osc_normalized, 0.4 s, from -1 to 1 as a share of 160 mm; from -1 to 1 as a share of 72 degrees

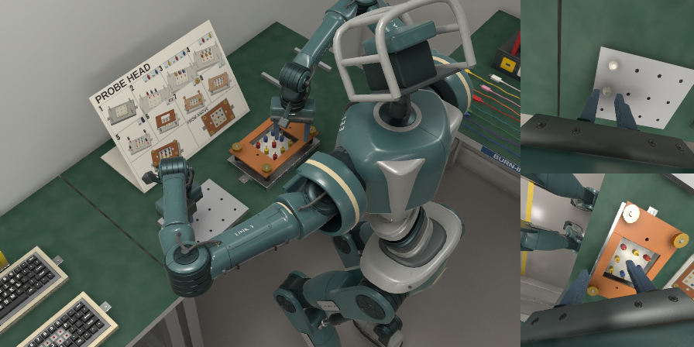R 318 -3 115, 0 1 -100, 79 61 0, 67. L 361 360 53, 0 0 -100, 0 -100 0, 28. Base. Camera -385 871 1357, 43 -45 -78, -74 -68 -1

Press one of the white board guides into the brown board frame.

[0.001, -0.598, 0.030, 0.000, 0.000, 0.000, -0.45, 0.000, 0.000, 0.000, 0.000, 0.000, 0.000, 0.49, 0.000, 0.000, 0.000]
